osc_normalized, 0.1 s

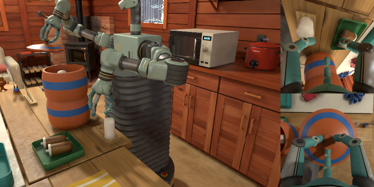R 475 -294 429, 54 2 -84, -39 -88 -27, 28, tips 0 -20 145, 21 13 146, -17 11 145. L 435 283 171, 27 -10 -96, 71 70 12, 67, tips 0 42 146, 36 -21 146, -36 -21 146. Base. Camera 794 1104 579, -55 -76 -35, -81 59 0

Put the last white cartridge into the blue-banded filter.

[0.000, 0.000, 0.000, 0.000, 0.000, 0.000, 0.82, 0.000, 0.000, 0.000, 0.000, 0.000, 0.000, 0.000, 0.000, 0.000, -0.065, 0.008, -0.015, 0.028, 0.029, -0.142, 0.06, 0.000, 0.000, 0.000, 0.000, 0.000, 0.000, 0.000, 0.000, 0.000, 0.000, 0.000, 0.000]
